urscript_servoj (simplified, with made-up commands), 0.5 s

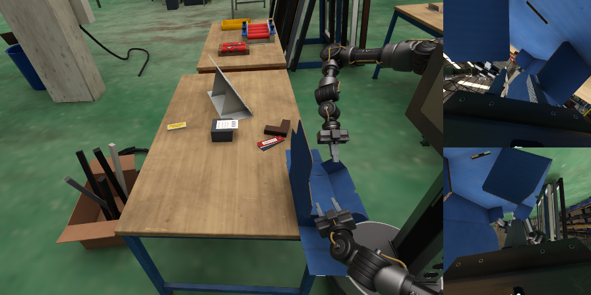R joints 69 52 -103 126 -21 -1 57, 371 -89 911, -1 83 -55, -100 -1 0, 0. L joints 37 45 -64 99 -32 26 60, 444 94 871, 2 -97 -24, 92 11 -39, 44. Torso joints 755. Base. Camera 713 655 1633, 11 -75 -65, -99 -7 -9
right: servoj([1.2129, 0.9057, -1.8036, 2.2028, -0.3601, -0.0143, 0.9944])
right: rq_move(255)
left: servoj([0.6426, 0.7930, -1.1231, 1.7323, -0.5565, 0.4466, 1.0549])
left: rq_move(153)
set_torso([0.755])
set_base([0.000, 0.000, 0.0000])

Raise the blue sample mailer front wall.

right: servoj([0.8570, 1.0354, -1.8305, 2.0916, -0.0125, 0.3546, 0.6393])
left: servoj([0.6436, 0.7868, -1.1270, 1.7168, -0.5604, 0.4564, 1.0529])
left: rq_move(152)
set_base([0.000, 0.000, 0.0001])
